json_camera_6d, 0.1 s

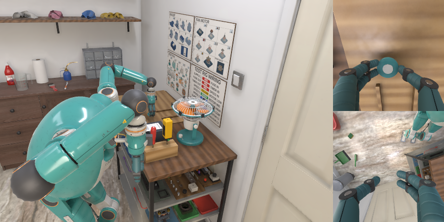R -89 188 718, -2 90 44, -8 -44 89, 36, tips 0 -27 145, 12 26 147, -12 26 146. L -114 15 1690, -4 89 45, -29 -44 85, 39, tips 0 28 145, 12 -28 146, -12 -28 147. Base. Camera 821, 3 -90 -44
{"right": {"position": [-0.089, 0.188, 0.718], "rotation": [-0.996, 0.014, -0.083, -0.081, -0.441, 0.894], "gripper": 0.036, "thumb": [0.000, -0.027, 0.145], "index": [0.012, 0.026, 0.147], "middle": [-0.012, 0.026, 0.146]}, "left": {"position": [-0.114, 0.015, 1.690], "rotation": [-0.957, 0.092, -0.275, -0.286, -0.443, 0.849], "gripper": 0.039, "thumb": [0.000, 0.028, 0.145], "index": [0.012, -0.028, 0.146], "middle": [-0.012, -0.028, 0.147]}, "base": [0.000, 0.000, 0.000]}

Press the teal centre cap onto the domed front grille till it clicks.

{"right": {"position": [-0.089, 0.188, 0.717], "rotation": [-0.996, 0.014, -0.083, -0.081, -0.441, 0.894], "gripper": 0.036, "thumb": [0.000, -0.027, 0.145], "index": [0.012, 0.025, 0.146], "middle": [-0.012, 0.026, 0.146]}, "left": {"position": [-0.100, -0.020, 1.659], "rotation": [-0.957, 0.090, -0.276, -0.287, -0.443, 0.849], "gripper": 0.025, "thumb": [0.000, 0.018, 0.143], "index": [0.012, -0.020, 0.144], "middle": [-0.012, -0.019, 0.145]}, "base": [0.000, 0.000, 0.000]}
